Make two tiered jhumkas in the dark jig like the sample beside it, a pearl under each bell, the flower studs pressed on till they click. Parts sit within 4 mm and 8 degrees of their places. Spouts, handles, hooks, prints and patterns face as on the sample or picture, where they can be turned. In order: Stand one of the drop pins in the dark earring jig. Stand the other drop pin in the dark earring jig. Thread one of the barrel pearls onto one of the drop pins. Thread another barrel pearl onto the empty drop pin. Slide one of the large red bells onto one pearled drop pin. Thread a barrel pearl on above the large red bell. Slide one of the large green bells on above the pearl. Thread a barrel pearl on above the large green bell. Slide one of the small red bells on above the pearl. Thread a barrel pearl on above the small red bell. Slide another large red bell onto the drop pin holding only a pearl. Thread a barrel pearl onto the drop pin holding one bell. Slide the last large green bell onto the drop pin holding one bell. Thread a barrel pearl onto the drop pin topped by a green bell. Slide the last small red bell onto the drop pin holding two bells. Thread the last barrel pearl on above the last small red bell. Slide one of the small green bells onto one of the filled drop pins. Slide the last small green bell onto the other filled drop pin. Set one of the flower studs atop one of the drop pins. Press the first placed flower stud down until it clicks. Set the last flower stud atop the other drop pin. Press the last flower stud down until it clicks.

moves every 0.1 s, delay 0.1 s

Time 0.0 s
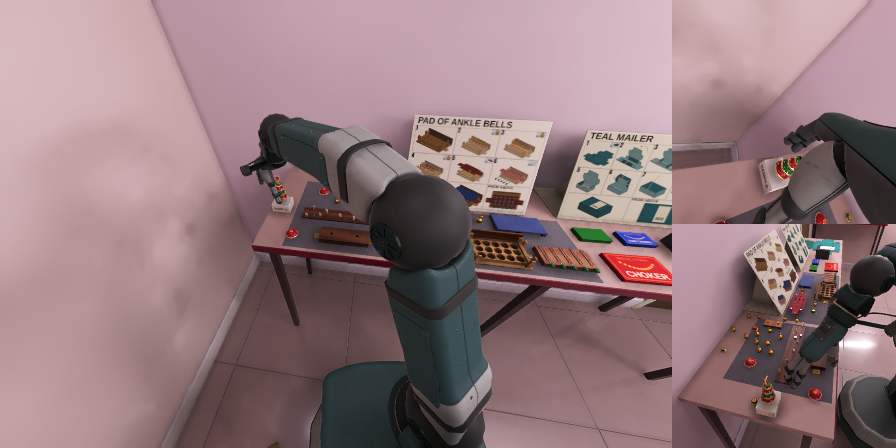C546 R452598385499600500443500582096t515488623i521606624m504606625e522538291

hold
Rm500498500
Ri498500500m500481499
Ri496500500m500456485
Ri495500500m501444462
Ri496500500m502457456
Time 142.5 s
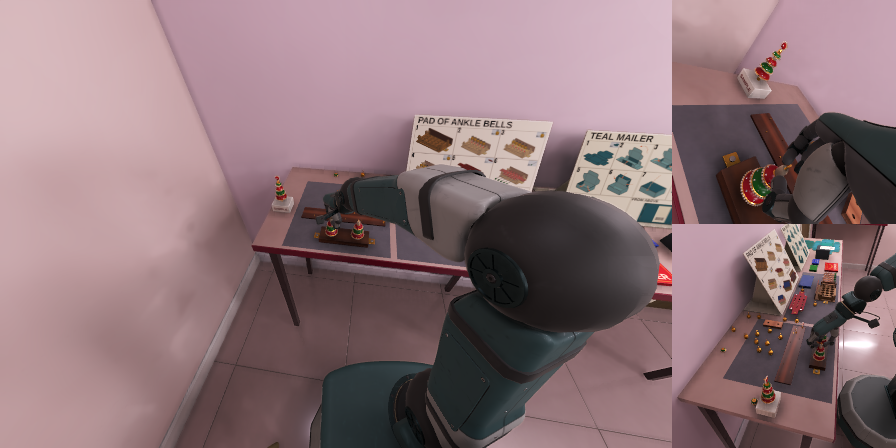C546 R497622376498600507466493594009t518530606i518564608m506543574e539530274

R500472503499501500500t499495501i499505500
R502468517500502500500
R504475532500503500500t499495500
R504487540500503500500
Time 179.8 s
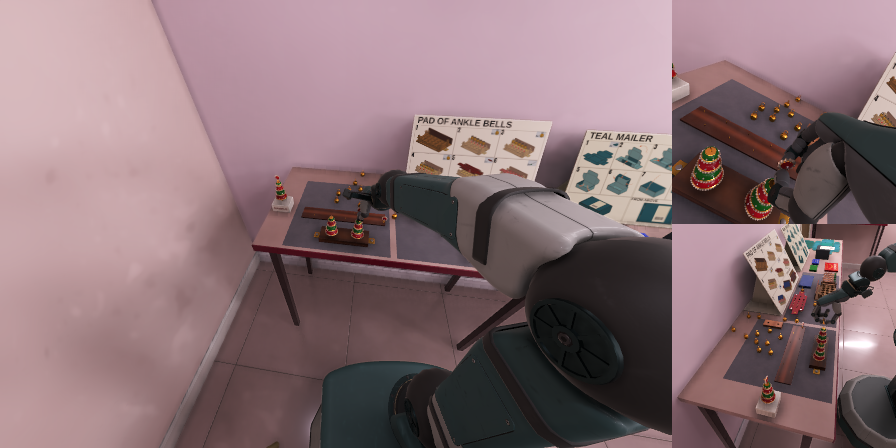C546 R518613374471596506521500598000t518538606i519557607m506543567e543529262

R501511499
R501511500
R500508500
R500506500t501503499
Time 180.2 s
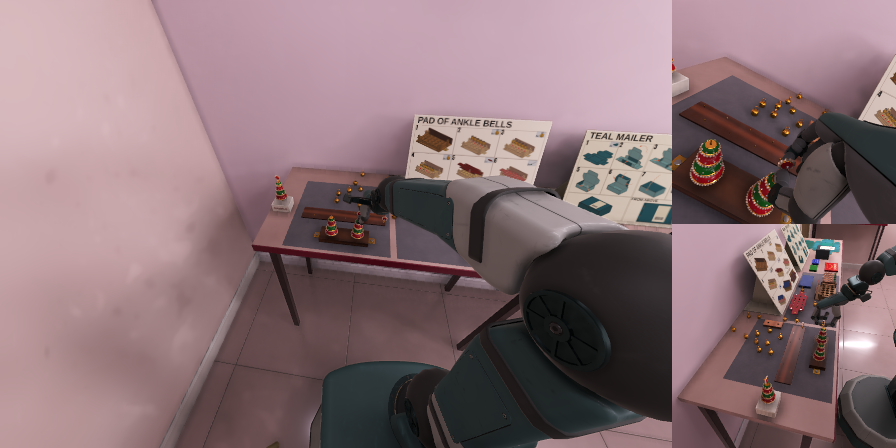C546 R519617373471596506521500598000t518538606i519556607m506543567e543529263

R500505500t501502499i500499500
R500504500
hold
hold
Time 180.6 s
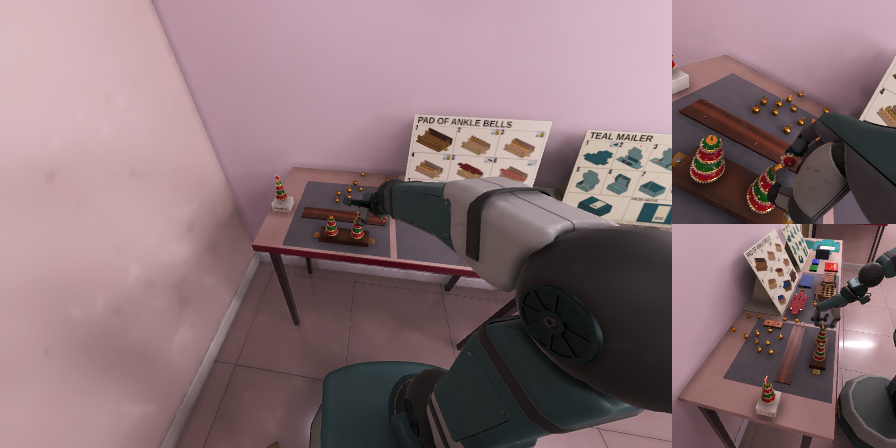C546 R519619373471596506521500598000t518539606i519557608m506544567e543529264

hold
R501500499m500500501
R502499498
R503499498
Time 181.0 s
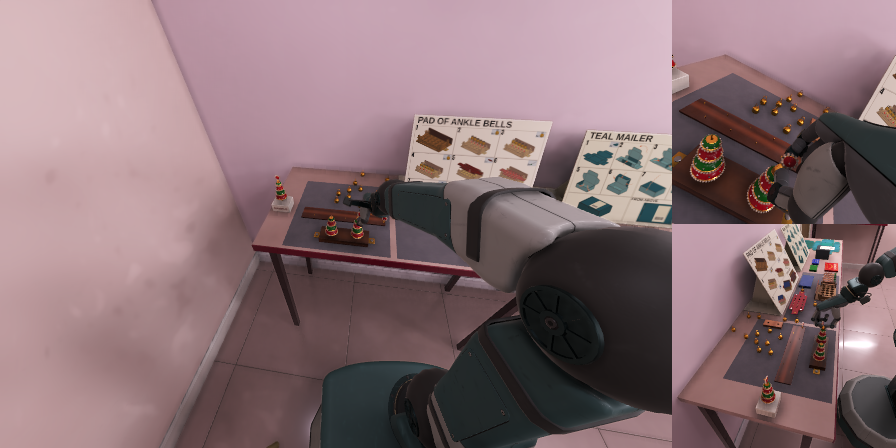C546 R519618373472596506521500598000t518539606i519557608m506543567e543529263

R502499499500501500500
R501500499
hold
hold
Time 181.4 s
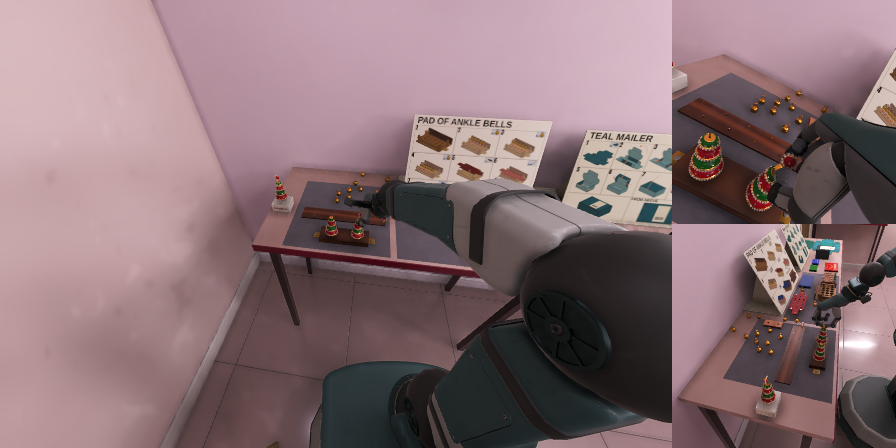C546 R519618372471596506522500598000t518539606i519557608m506543568e543529263

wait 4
R500501500
Rt500501500i500499500
Rt500499500i500501500
Rt500497500i500503500
hold
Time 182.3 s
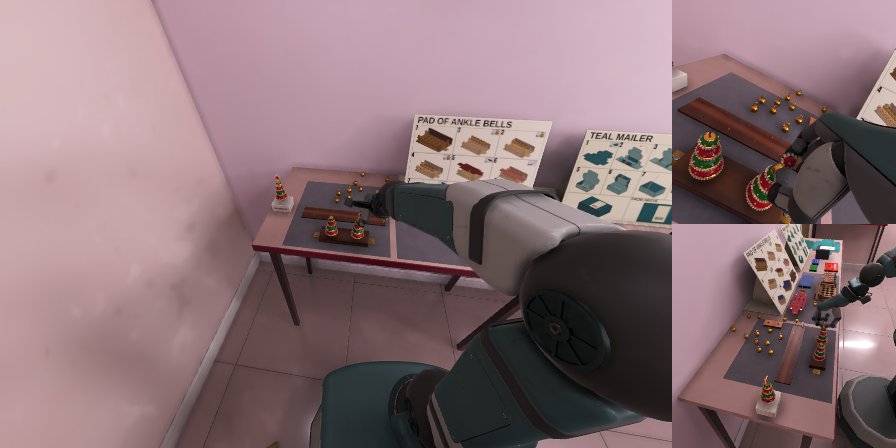C546 R519619373471596506522500598000t518538606i519557608m506543568e543529263

hold
Rt500494500i499505500m500500503
Rt500494501i499505500m500500505
Rm500500505
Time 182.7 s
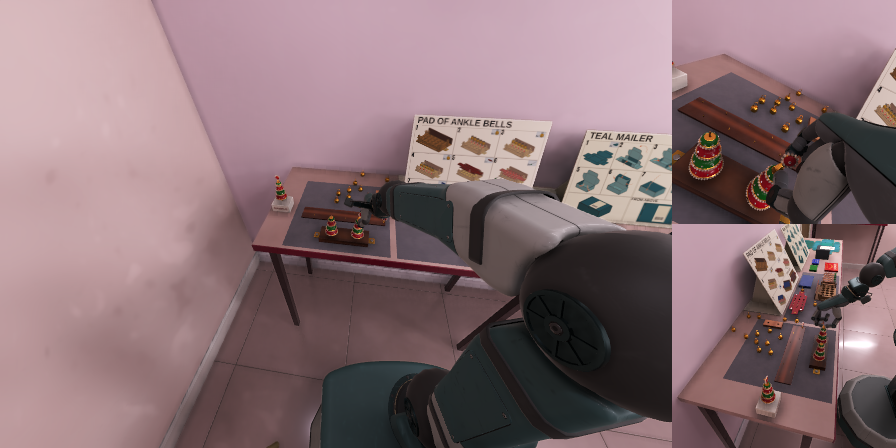C546 R519619372471596506522500598004t518534606i518562608m506543569e543529263

Rt499497501
Rm500500502
hold
hold
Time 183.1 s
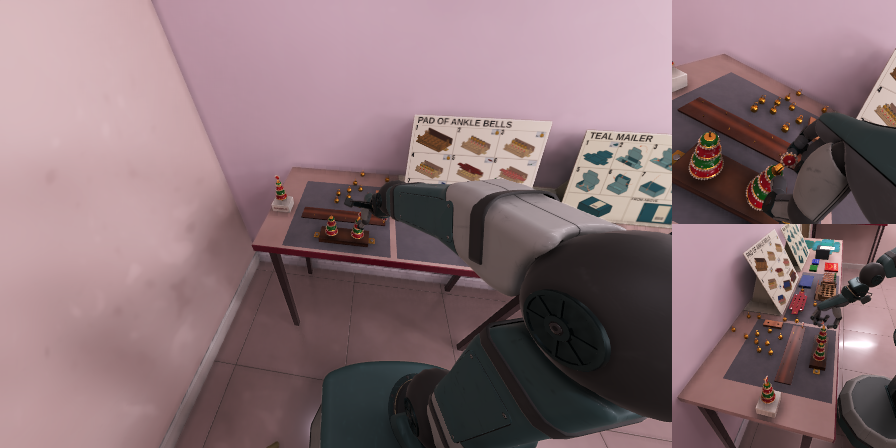C546 R519619372471596506522500598009t518530607i518564608m506543573e543529263

hold
hold
hold
hold
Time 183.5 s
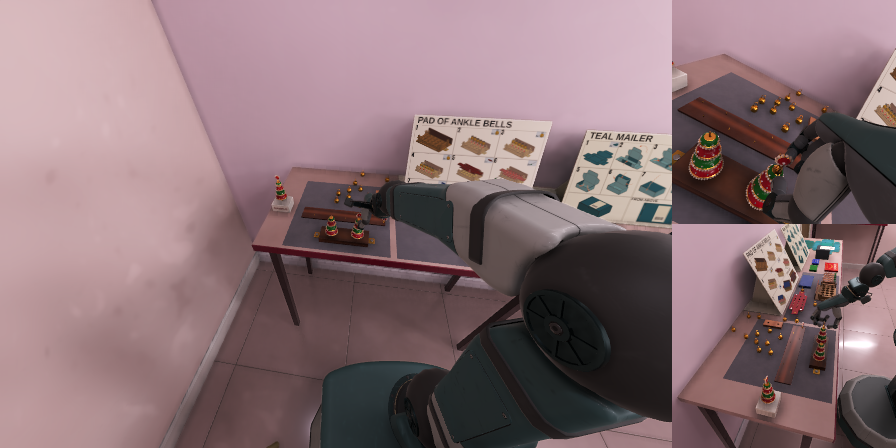C546 R519619372471596506522500598009t517530607i518564608m506543574e543529263

hold
hold
hold
hold
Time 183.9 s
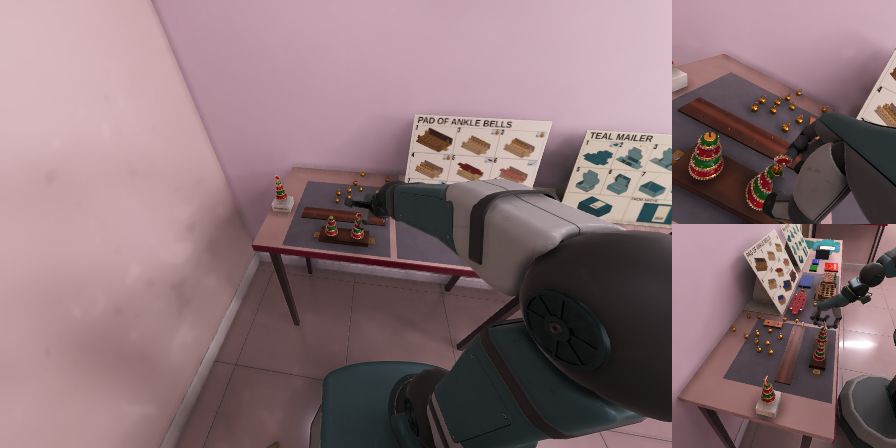C546 R519619372471596506522500598009t517530607i518564608m506543574e543529263

R498499502500499500500
R496498504t500505500i500495500
hold
Ri500495500
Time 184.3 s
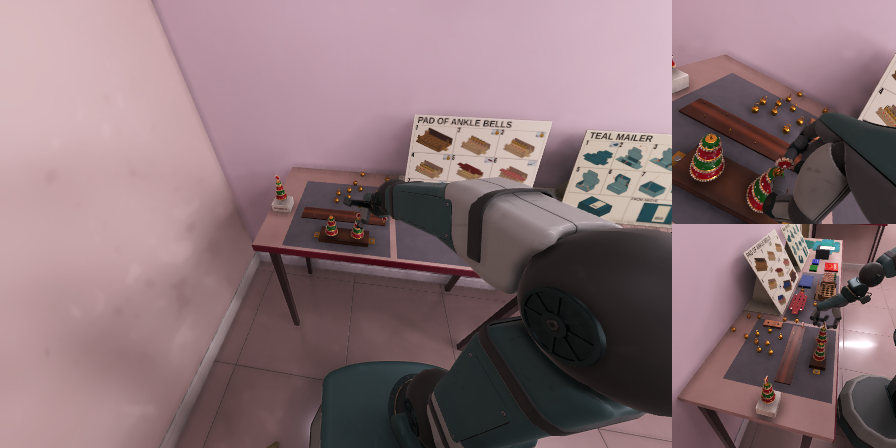C546 R519618373472596506521500598008t517530607i518564608m506543574e543529264

R500500500i501495500
Ri500495500
Rt500501500i500495500
Rt500502500i500495500
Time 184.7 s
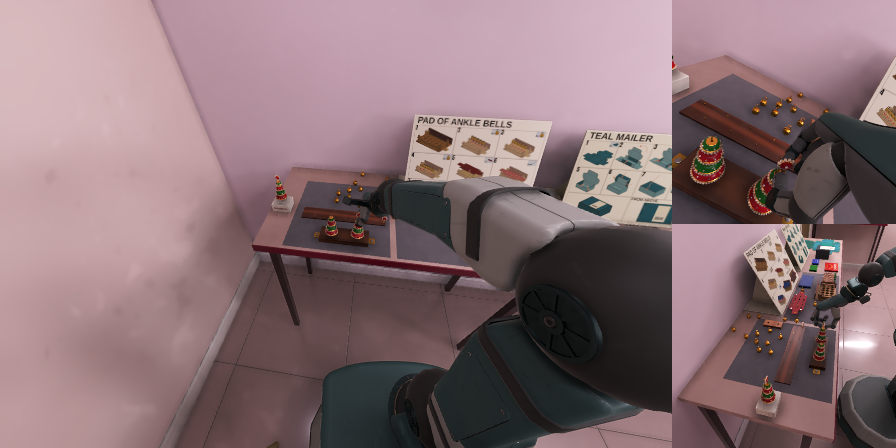C546 R518618374471596506521500598000t517535607i518557608m506543574e543529264

Rt501503499i501495499
Rt500500499i500498499
Rt501502497i501497497m500500497
hold
